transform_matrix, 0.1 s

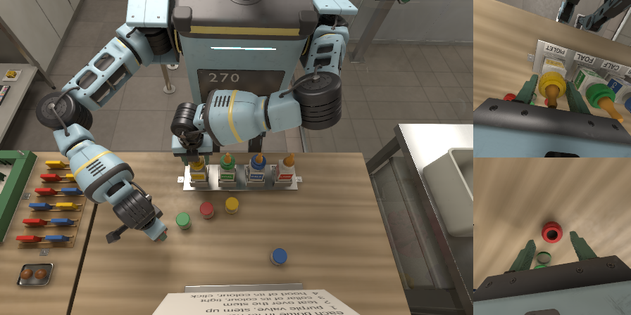R 493 -267 61, 0 -1 -100, -65 -76 1, 68. L 299 -140 147, 1 1 -100, -4 100 1, 55. Base. Camera 678 -50 863, -48 5 -88, 2 100 4
right matrix: 0.764 -0.645 0.001 0.493 -0.645 -0.764 -0.009 -0.267 0.007 0.006 -1.000 0.061; gripper: 0.068
left matrix: -0.999 -0.042 0.007 0.299 -0.042 0.999 0.011 -0.140 -0.008 0.011 -1.000 0.147; gripper: 0.055
base: 0.000 0.000 0.000

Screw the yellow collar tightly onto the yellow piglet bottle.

right matrix: 0.763 -0.646 0.001 0.493 -0.646 -0.763 -0.011 -0.267 0.008 0.008 -1.000 0.061
left gripper: 0.039
